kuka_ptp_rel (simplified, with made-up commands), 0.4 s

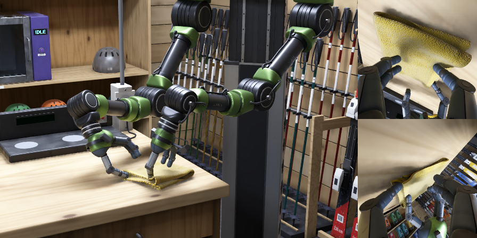R joints 20 36 70 32 -96 -162, 624 -274 938, -33 68 -65, -84 11 54, 65, tips 0 -41 145, 12 41 146, -12 41 146. L joints -30 47 56 8 -74 -159, 632 -175 938, -32 -23 -92, 92 -30 -24, 65, tips 0 41 145, 12 -41 147, -12 -41 147. Torso joints 608. Camera 2268 364 1561, -93 -27 -26, -28 96 0

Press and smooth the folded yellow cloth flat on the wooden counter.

R: PTP_REL {A1 0.01, A2 0.05, A3 -0.11, A4 0.00, A5 0.04, A6 -0.03}
R: GRIP(71.3)
R: SET_thumb({thumb_x 0.0, thumb_y -2.0, thumb_z 0.5})
L: PTP_REL {A1 0.21, A2 0.27, A3 -0.63, A4 0.13, A5 0.31, A6 -0.27}
L: GRIP(67.7)
L: SET_thumb({thumb_x 0.0, thumb_y 0.8, thumb_z 1.0})
